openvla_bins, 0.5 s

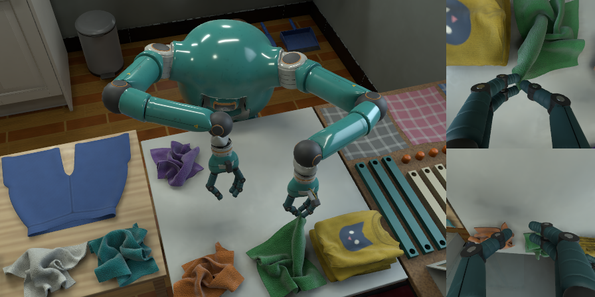R 10 134 1273, 8 85 52, 91 -28 30, 27, tips 0 -23 145, 12 21 146, -12 22 146. L 226 188 1251, 3 75 66, -96 21 -19, 0, tips 0 8 143, 12 -9 145, -12 -9 145. Base. Camera 1993, 2 -61 -79

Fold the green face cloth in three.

117 127 128 128 132 132 54 128 128 128 128 128 128 128 128 128 117 132 125 128 132 133 0 128 128 128 128 128 128 128 128 128 128 127 133
